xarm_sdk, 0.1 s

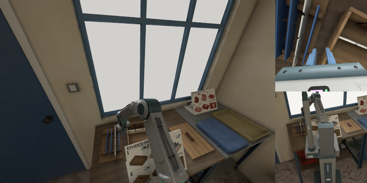R 582 253 899, 1 0 -100, 57 -82 0, 27. Base. Camera 15 147 1632, 88 -3 -47, -3 -100 0
arm.set_servo_cartesian([582.3, 253.3, 898.8, 179.9, -0.3, 34.7])
arm.set_gripper_position(211)
base.move(0.0, 0.0, 0.0)

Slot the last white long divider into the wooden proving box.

arm.set_servo_cartesian([569.4, 284.0, 898.6, 179.8, -0.3, 25.2])
base.move(-0.3, 0.0, 0.0)
